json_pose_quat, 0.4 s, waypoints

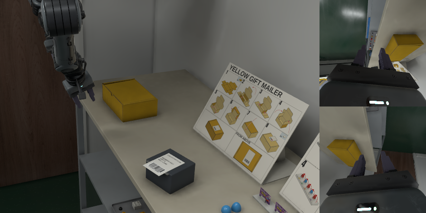R 153 -186 153, 31 38 -87, -94 -4 -35, 46. L 157 173 160, 19 -42 -89, 98 0 21, 39. Base. Camera -222 -1651 863, 38 82 -44, 91 -40 4
{"right": {"position": [0.153, -0.186, 0.153], "rotation": [0.251, -0.721, 0.646, 0.010], "gripper": 0.046}, "left": {"position": [0.157, 0.173, 0.160], "rotation": [0.224, 0.704, 0.669, -0.079], "gripper": 0.039}, "base": [0.000, 0.000, 0.000]}

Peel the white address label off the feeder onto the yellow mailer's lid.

{"right": {"position": [0.180, -0.331, 0.156], "rotation": [0.279, -0.735, 0.613, -0.070]}, "left": {"position": [0.158, 0.173, 0.160]}}
